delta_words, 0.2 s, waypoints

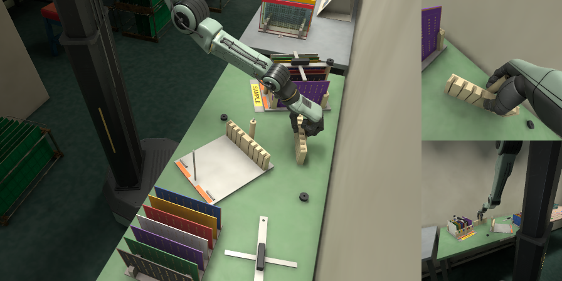R 337 824 815, 4 100 -1, 97 -4 -23, 28, tips 19 30 148, 32 78 150, 8 75 149, -14 50 69. Base. Camera 901, 0 73 68, 100 1 0

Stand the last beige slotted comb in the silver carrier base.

R up 6 tipaway 0 close 17t506538486i496477492m499485494r500501498
